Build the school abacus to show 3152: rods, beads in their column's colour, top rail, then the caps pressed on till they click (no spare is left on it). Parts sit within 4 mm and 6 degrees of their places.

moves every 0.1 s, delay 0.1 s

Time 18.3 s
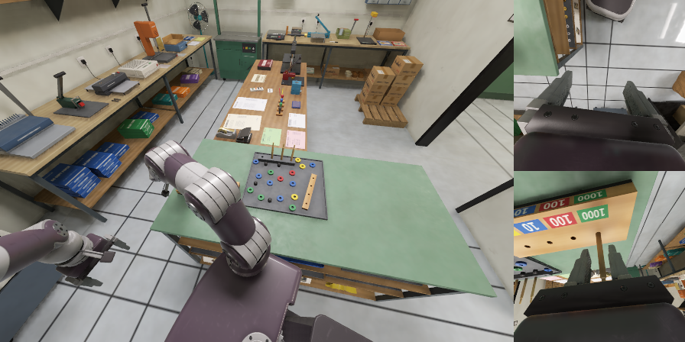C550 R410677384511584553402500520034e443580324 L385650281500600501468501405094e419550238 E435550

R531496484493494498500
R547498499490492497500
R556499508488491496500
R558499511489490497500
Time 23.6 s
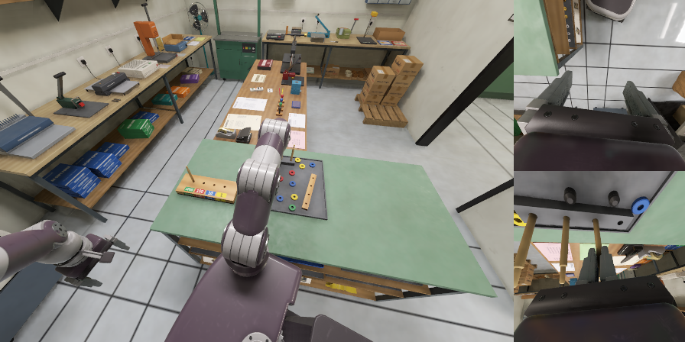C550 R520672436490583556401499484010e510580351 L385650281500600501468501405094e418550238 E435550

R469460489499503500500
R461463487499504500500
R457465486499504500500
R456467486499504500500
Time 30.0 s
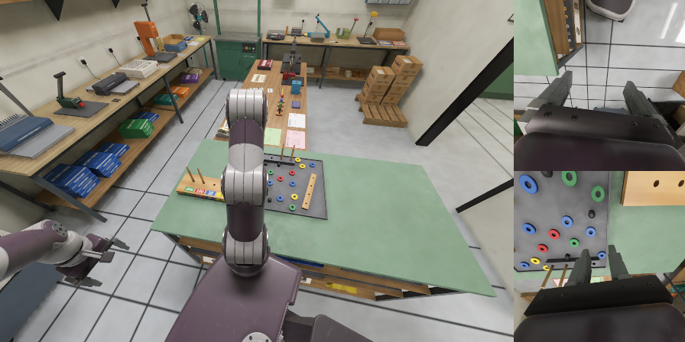C550 R495659398498598518400498502033e494553338 L385650281500600501468501405094e419550238 E435550

R550519517514497500500
R551520517515497499500
R551521517515497498500
R551520519515498498500
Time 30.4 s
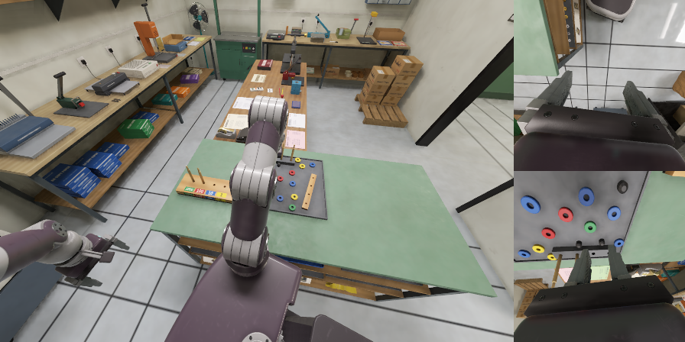C550 R515667406495593536400496497033e506560341 L385650281500600501468501405094e419550238 E435550

R545519525514498499500
R537518530512498499500
R523513529508499499500
R510507524505500499500
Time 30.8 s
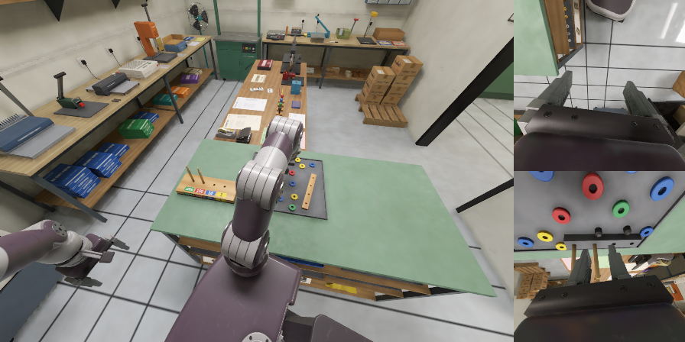C550 R533676417495585552400498492033e517575343 L385650281500600501468501405094e418550238 E435550

R502501514
hold
R500498500
hold
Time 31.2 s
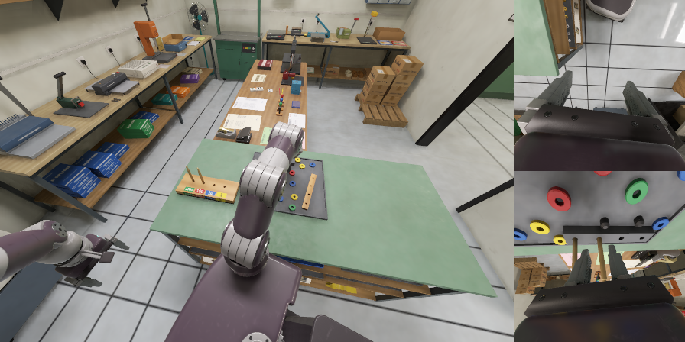C550 R536678423495583555400499492033e518580346 L385650281500600501468501405094e418550238 E435550

R500500500
R500500505
R500501511500500500495
R499501516499501500500
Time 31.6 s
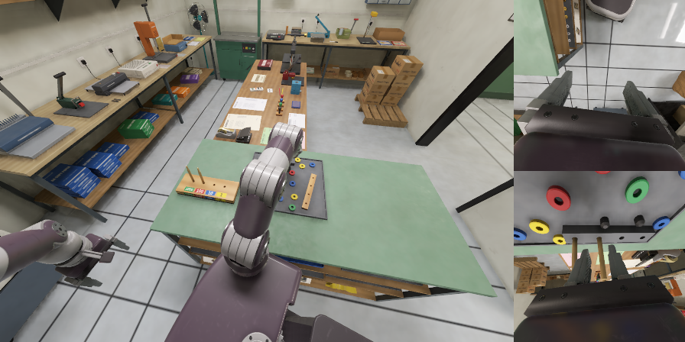C550 R536678425495583555400499492033e518581347 L385650281500600501468501405094e418550238 E435550

R499500518
R499499516
R499499512
R500498506
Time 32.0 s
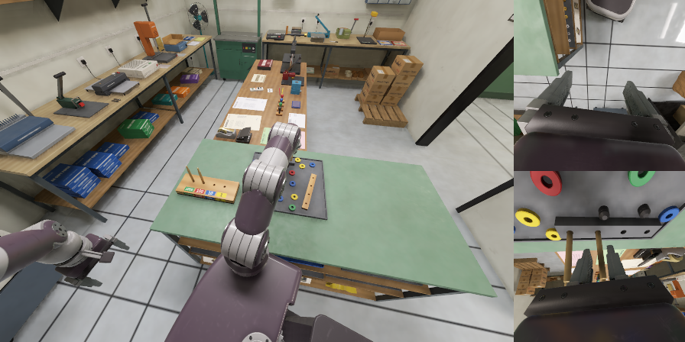C550 R535679432496584554400499493028e518584351 L385650281500600501468501405094e418550238 E435550

R500498501501500500497
hold
hold
hold
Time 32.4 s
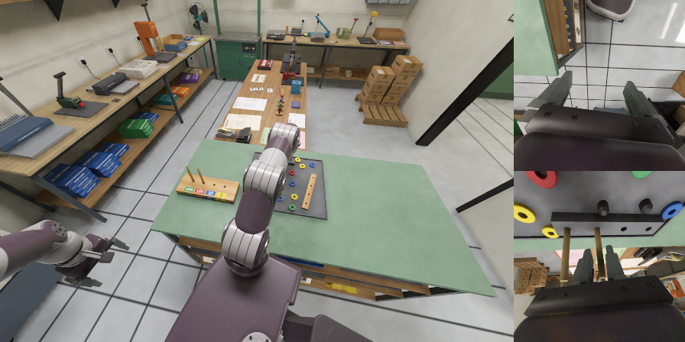C550 R535679434496584555400499493025e518585352 L385650281500600501468501405094e418550238 E435550

R500499499500500500475
hold
hold
hold
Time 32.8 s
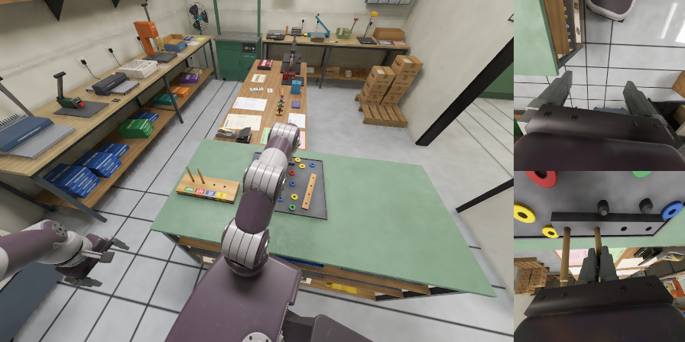C550 R535679434496584555400499493011e518585352 L385650281500600501468501405094e418550238 E435550

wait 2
R500489499
R500478499
R498467497
R493461496
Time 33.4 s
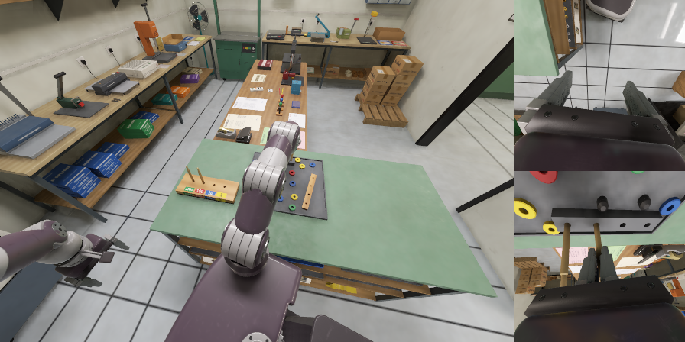C550 R535675434496583555400499493011e517582351 L385650281500600501468501405094e418550238 E435550

R481458493500501500500
R469459489499503500500
R461462487499503500500
R457465486499503500500
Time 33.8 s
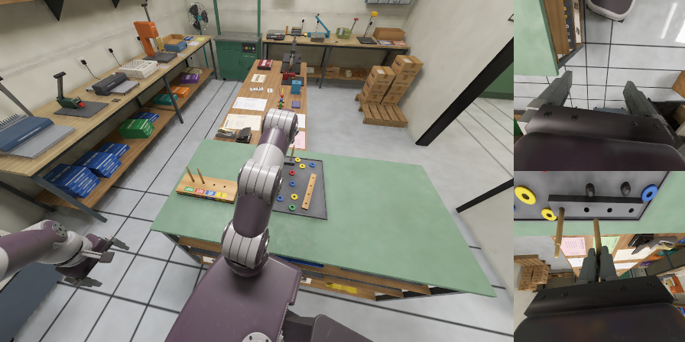C550 R528659431497583555400500495011e511568346 L385650281500600501468501405094e418550238 E435550

R456467485500503500500
R457468485500504501500
R456470484499504501500
R455473482499503500500
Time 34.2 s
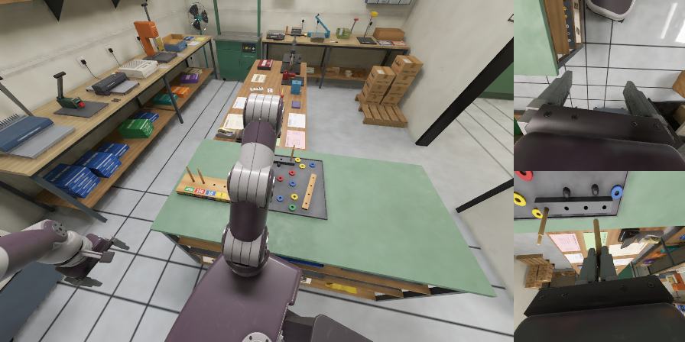C550 R510645426500583555400500501011e500555338 L385650281500600501468501405094e419550238 E435550

R453479480499503500500
R451485477500504500500
R451493475500504500500
R451500473500504501500
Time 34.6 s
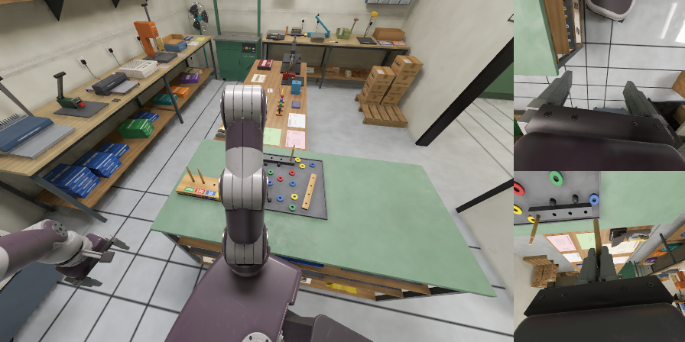C550 R491636418504584555400500506011e490547330 L385650281500600501468501405094e419550238 E435550

R453509471499504501500
R455515470500504501500
R457521470500503500500e479506493
R459525470500503500500
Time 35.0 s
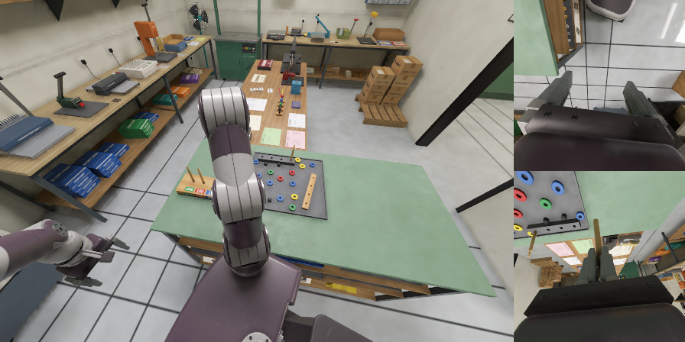C550 R472639407507584555401500512011e481546323 L385650281500600501468501405094e419550238 E435550

R461527470500503501500
R461526470500503501500
R462526470500502501500
R463528471500502501500
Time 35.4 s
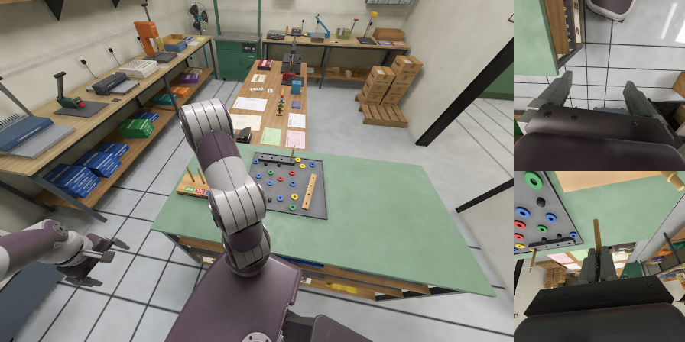C550 R455650395510583554401501517011e472551321 L385650281500600501468501405094e419550238 E435550

R469530476500502501500
R476531481
R485529488499501501500
R493523493
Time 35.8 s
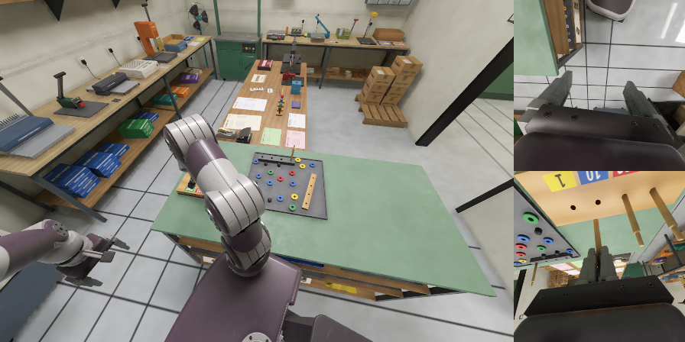C550 R442663385512583554402501520011e463560320 L385650281500600501468501405094e419550239 E435550

R499513497
hold
hold
hold
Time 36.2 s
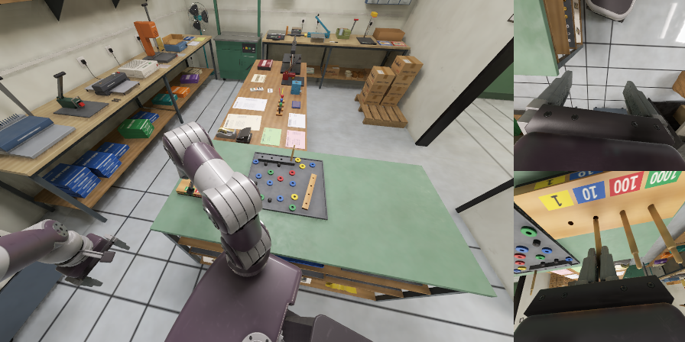C550 R440670384511584554402500520011e460564321 L385650281500600501468501405094e419550238 E435550

R500500499501500499500
R499502500
R499503500
R500503499
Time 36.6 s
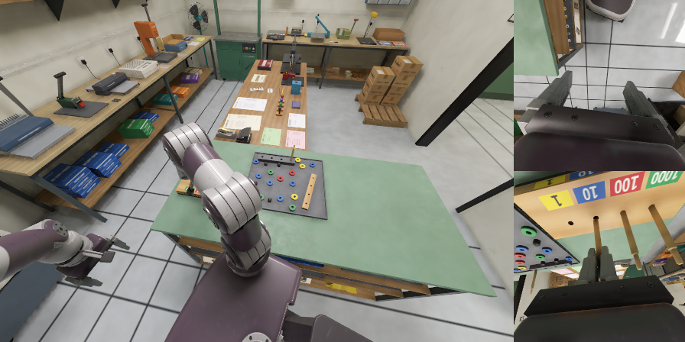C550 R440670384512583554402501521011e460565322 L385650281500600501468501405094e419550238 E435550

R501505499
R501506499
R501505498
hold
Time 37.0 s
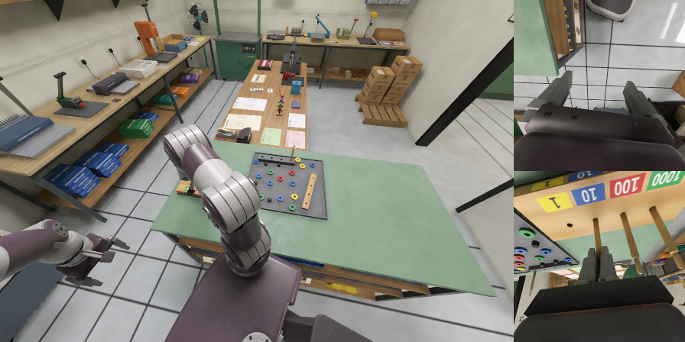C550 R440672384512583554402501520011e459567323 L385650281500600501468501405094e419550239 E435550

hold
hold
R500503499
R500508499
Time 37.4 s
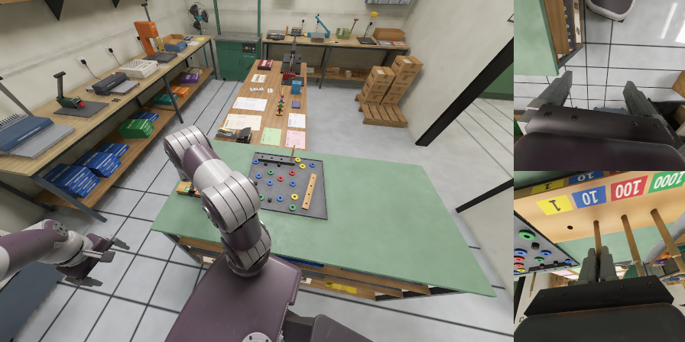C550 R440673384512583554402501520011e459568322 L385650281500600501468501405094e419550238 E435550

R500510499
R500509499500500501517
R500505499
hold
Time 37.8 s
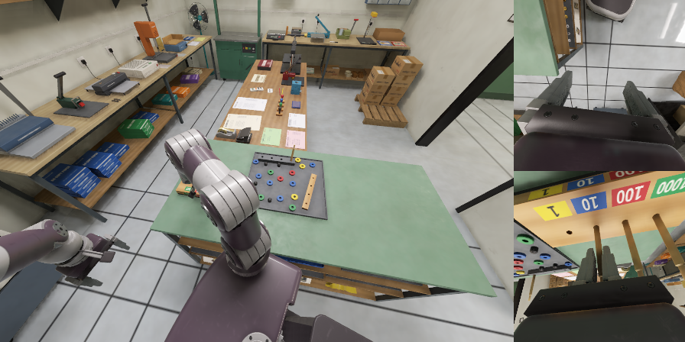C550 R440677384512583554402500520028e458571324 L385650281500600501468501405094e419550238 E435550

hold
R500498497501500500503
R499497489
R498496479500500500503
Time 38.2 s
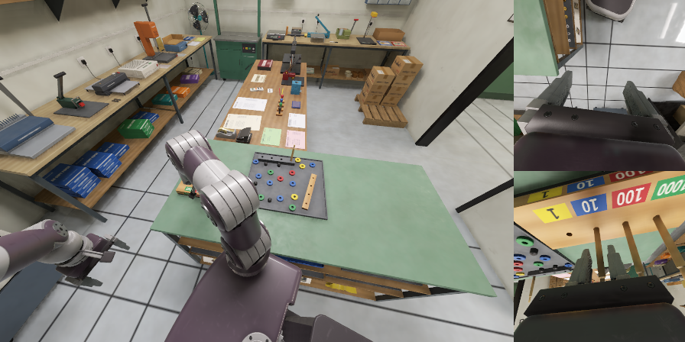C550 R440678384511583554402500521031e458571323 L385650281500600501468501405094e419550238 E435550

R503493473497500500500
R511490474495499500500
R528487488490499501500
R544486503486498502500
